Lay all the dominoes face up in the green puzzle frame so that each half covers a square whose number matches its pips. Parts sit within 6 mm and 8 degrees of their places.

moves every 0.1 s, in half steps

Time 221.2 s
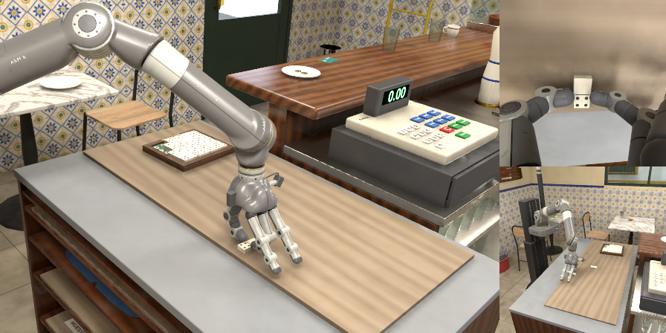C526 R512680512504600495565493425019t500477658i530624657m500519660r470621660e422566532

Rt500500499m500499499
Rt500502498i500498502m500496498r500501499
R500498500i500494505m500495497r500497503
R500490500t500503498i500492507m500495498r500494504
R498480504500502500500t500503499i500492507r500494505
R486474526501508499500i500493506r500494504e483482523
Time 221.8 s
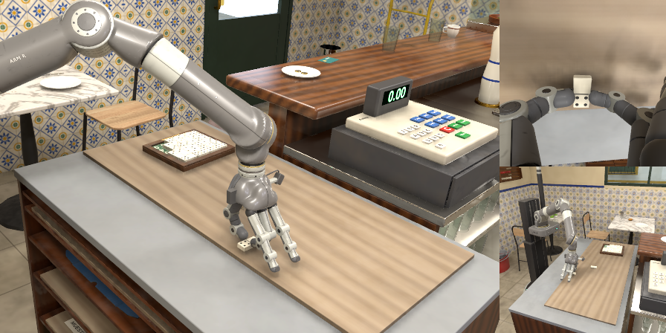C526 R512678512504600495565493424018t500477657i530617663m500518660r470616664e421565532

R470476551503518497500r500492505
R452478585504528499500t500502499m500496499r500496503
R440478607504538499500r500495503
R433480615504542499500r500495503
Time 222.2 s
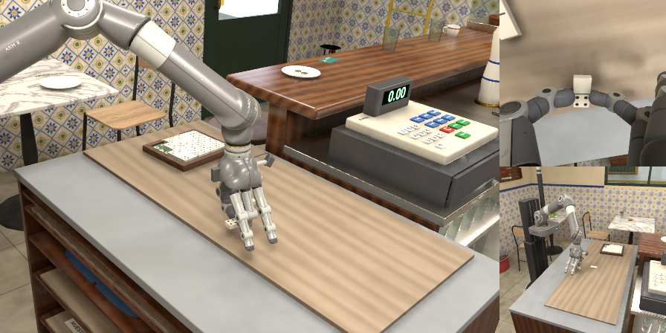C526 R502673530505600497547495412018t500477658i530612667m500518660r470610668e411558544

R432482616506540500500r500498501
R433482615506540500500r500498501
R435484614506540500500r500498501
R433486615507540499500
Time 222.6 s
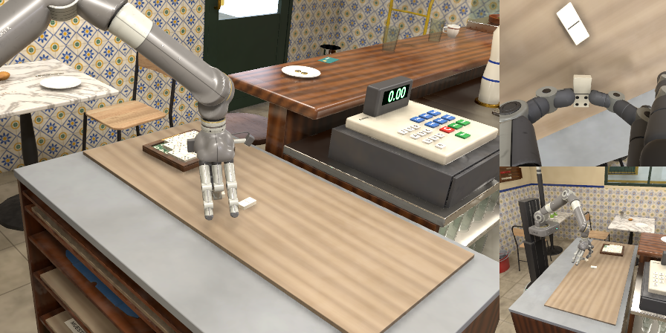C526 R489669552506600499521498402018t500477658i530612667m500518660r470606670e396552558

R432488616507540499500
R433490615506542500500
R433492615507542502500e431510555
R435496616507540502500
